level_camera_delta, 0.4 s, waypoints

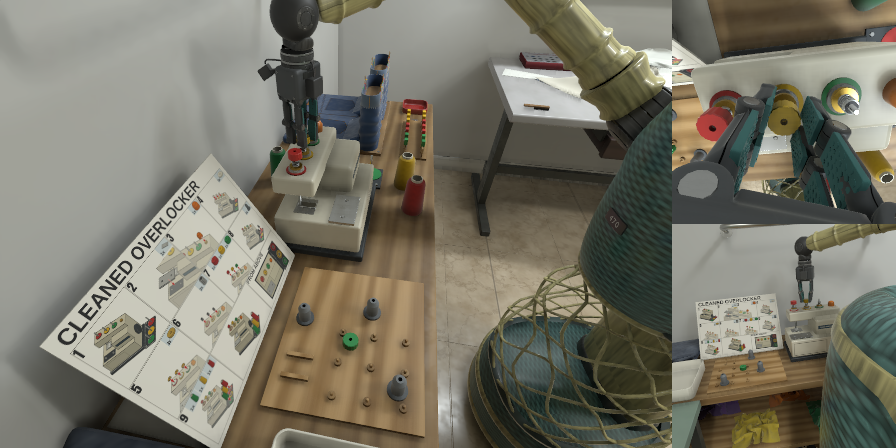R -74 372 719, 0 100 0, 56 0 83, 27. Base. Camera 617, 0 66 75, 100 0 0

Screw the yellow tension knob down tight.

R500500500500600500495 B500500500
